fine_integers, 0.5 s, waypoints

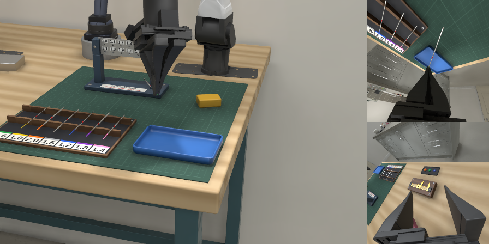R 309 -359 120, 72 48 -51, 42 -88 -23, 75. L 408 236 82, 45 13 -88, -46 88 -10, 0. Camera 1170 413 396, -89 -15 -43, -17 98 1
30915,-35947,11952,-23842,-3822,-12556,7500,40750,23588,8232,-6630,25723,181,19

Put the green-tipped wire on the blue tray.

30915,-35947,11951,-23842,-3822,-12555,7500,44619,28915,6402,-11762,23725,1340,0
